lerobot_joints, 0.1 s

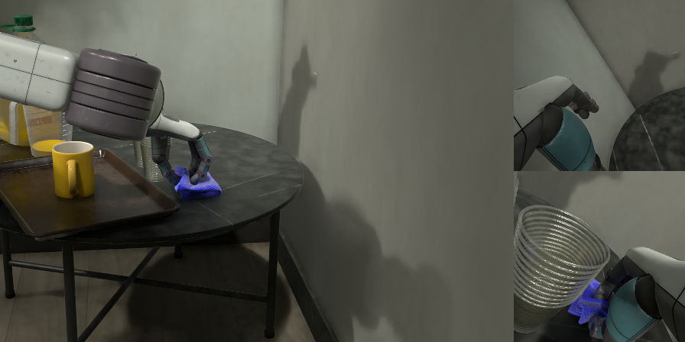R joints 121 58 -94 117 27 -76 94, 825 -275 430, 14 -5 -99, 92 -37 15, 15, tips 22 42 151, 30 77 153, 6 79 153. L joints 126 32 -42 118 50 -116 56, 790 100 855, 14 0 -99, -99 0 -14, 119, tips 21 14 152, 30 -130 154, 6 -130 154. Torso joints 16. Camera -138 -1476 1001, 66 67 -34, 72 -69 4
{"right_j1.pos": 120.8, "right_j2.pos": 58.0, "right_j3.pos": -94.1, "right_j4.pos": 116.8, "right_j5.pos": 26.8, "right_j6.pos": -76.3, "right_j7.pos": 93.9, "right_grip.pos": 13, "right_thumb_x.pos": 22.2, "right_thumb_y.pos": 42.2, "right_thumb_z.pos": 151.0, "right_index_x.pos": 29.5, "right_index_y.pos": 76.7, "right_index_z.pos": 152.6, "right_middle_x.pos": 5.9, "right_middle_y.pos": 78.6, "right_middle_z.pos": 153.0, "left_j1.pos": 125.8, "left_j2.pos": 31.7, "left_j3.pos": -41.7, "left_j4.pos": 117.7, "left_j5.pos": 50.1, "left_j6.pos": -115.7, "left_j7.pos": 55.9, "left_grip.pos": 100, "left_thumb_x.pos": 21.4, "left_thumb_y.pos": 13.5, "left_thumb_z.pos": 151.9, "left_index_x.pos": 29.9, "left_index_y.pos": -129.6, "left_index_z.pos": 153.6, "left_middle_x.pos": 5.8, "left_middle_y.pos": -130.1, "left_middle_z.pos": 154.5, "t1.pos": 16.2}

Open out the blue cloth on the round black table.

{"right_j1.pos": 121.7, "right_j2.pos": 57.8, "right_j3.pos": -93.0, "right_j4.pos": 114.8, "right_j5.pos": 33.1, "right_j6.pos": -75.3, "right_j7.pos": 90.6, "right_grip.pos": 0, "right_thumb_x.pos": 24.1, "right_thumb_y.pos": 62.2, "right_thumb_z.pos": 144.4, "right_index_x.pos": 29.5, "right_index_y.pos": 64.1, "right_index_z.pos": 148.7, "right_middle_x.pos": 5.9, "right_middle_y.pos": 71.3, "right_middle_z.pos": 150.8, "left_j1.pos": 125.8, "left_j2.pos": 31.7, "left_j3.pos": -41.7, "left_j4.pos": 117.7, "left_j5.pos": 50.1, "left_j6.pos": -115.6, "left_j7.pos": 55.9, "left_grip.pos": 100, "left_thumb_x.pos": 21.4, "left_thumb_y.pos": 13.5, "left_thumb_z.pos": 151.9, "left_index_x.pos": 29.9, "left_index_y.pos": -129.6, "left_index_z.pos": 153.6, "left_middle_x.pos": 5.8, "left_middle_y.pos": -130.1, "left_middle_z.pos": 154.5, "t1.pos": 16.2}
